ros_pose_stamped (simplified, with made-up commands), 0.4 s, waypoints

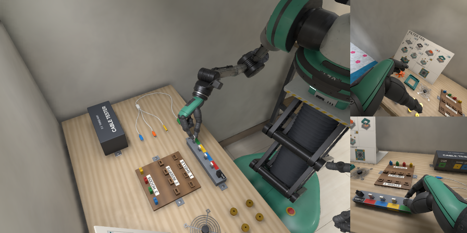R 463 -224 56, 21 55 -81, 95 -31 3, 0, tips 16 42 123, 16 54 125, 6 45 63, -10 43 57, -22 42 51. L 470 193 283, 45 -66 -60, -81 -59 4, 96, tips 15 12 123, 21 -106 124, 4 -106 125, -13 -107 122, -28 -104 102. Base. Camera 847 171 737, -42 -55 -73, -78 63 -2
right_pose: {position: {x: 0.4626, y: -0.2243, z: 0.0564}, orientation: {x: -0.767, y: -0.560, z: -0.260, w: 0.172}}
right_gripper: {position: 0.0000}
right_thumb: {thumb_x: 0.0160, thumb_y: 0.0417, thumb_z: 0.1233}
right_index: {index_x: 0.0164, index_y: 0.0539, index_z: 0.1251}
right_middle: {middle_x: 0.0061, middle_y: 0.0446, middle_z: 0.0633}
right_ring: {ring_x: -0.0098, ring_y: 0.0431, ring_z: 0.0566}
right_little: {little_x: -0.0218, little_y: 0.0420, little_z: 0.0510}
left_pose: {position: {x: 0.4705, y: 0.1935, z: 0.2833}, orientation: {x: 0.800, y: -0.398, z: 0.391, w: 0.221}}
left_gripper: {position: 0.0960}
left_thumb: {thumb_x: 0.0150, thumb_y: 0.0120, thumb_z: 0.1231}
left_index: {index_x: 0.0211, index_y: -0.1056, index_z: 0.1242}
left_middle: {middle_x: 0.0040, middle_y: -0.1062, middle_z: 0.1253}
left_ring: {ring_x: -0.0126, ring_y: -0.1069, ring_z: 0.1215}
left_little: {little_x: -0.0281, little_y: -0.1044, little_z: 0.1022}
base: {forward: 0.0000, left: 0.0000, turn_left: 0.000}

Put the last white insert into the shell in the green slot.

right_pose: {position: {x: 0.4603, y: -0.2243, z: 0.0461}, orientation: {x: -0.769, y: -0.560, z: -0.256, w: 0.174}}
right_thumb: {thumb_x: 0.0226, thumb_y: 0.0795, thumb_z: 0.1000}
right_index: {index_x: 0.0255, index_y: 0.0156, index_z: 0.0991}
right_middle: {middle_x: 0.0061, middle_y: 0.0446, middle_z: 0.0630}
right_ring: {ring_x: -0.0099, ring_y: 0.0433, ring_z: 0.0564}
right_little: {little_x: -0.0215, little_y: 0.0421, little_z: 0.0510}
left_pose: {position: {x: 0.4707, y: 0.1933, z: 0.2833}, orientation: {x: 0.800, y: -0.398, z: 0.390, w: 0.221}}
base: {forward: 0.0001, left: -0.0001, turn_left: 0.000}
